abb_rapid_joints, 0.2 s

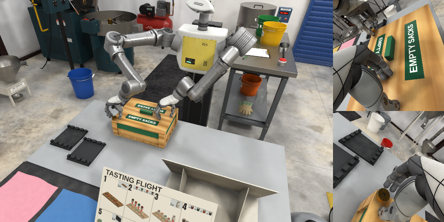R joints 86 56 -99 101 76 -97 154, 663 -337 129, 0 0 -100, -1 -100 0, 41, tips 14 24 134, 25 80 135, 7 80 135, -11 44 71. L joints 113 31 -133 104 -21 -5 141, 547 -74 129, 1 -1 -100, -44 90 -1, 51, tips 13 -16 134, 25 -83 135, 7 -83 135, -11 -84 131. Torso joints 716. Base. Camera 1509 256 918, -76 -25 -60, -33 94 2
T_ROB_R: MoveAbsJ [86.1,55.9,-99.1,100.7,75.9,-97.0,153.7], vmax, fine, tool0;
T_ROB_R: g_MoveTo 40.5;
T_ROB_R: Set_thumb [14.2,23.6,133.8];
T_ROB_R: Set_index [25.2,80.2,135.3];
T_ROB_R: Set_middle [7.1,80.3,135.0];
T_ROB_R: Set_ring [-10.7,44.0,71.0];
T_ROB_L: MoveAbsJ [113.3,30.8,-133.5,104.4,-21.3,-5.5,141.1], vmax, fine, tool0;
T_ROB_L: g_MoveTo 50.9;
T_ROB_L: Set_thumb [12.9,-16.1,133.9];
T_ROB_L: Set_index [25.3,-83.3,135.2];
T_ROB_L: Set_middle [6.7,-83.2,135.1];
T_ROB_L: Set_ring [-11.2,-84.5,131.1];
Set_torso [715.6];
Set_base [0.0,0.0,0.0];

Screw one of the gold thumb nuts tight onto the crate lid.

T_ROB_R: MoveAbsJ [85.9,57.5,-99.9,103.4,71.1,-94.0,147.8], vmax, fine, tool0;
T_ROB_R: g_MoveTo 45.5;
T_ROB_R: Set_thumb [13.4,19.8,134.1];
T_ROB_R: Set_index [25.5,81.5,135.0];
T_ROB_R: Set_middle [7.1,81.7,135.5];
T_ROB_R: Set_ring [-10.7,44.3,71.3];
T_ROB_L: MoveAbsJ [112.7,30.9,-133.2,104.4,-21.7,-5.9,140.9], vmax, fine, tool0;
T_ROB_L: g_MoveTo 49.4;
T_ROB_L: Set_thumb [12.9,-18.1,133.9];
T_ROB_L: Set_index [25.3,-83.4,135.2];
T_ROB_L: Set_middle [6.7,-83.4,135.3];
T_ROB_L: Set_ring [-11.3,-83.6,131.5];
Set_base [0.1,-0.1,0.0];
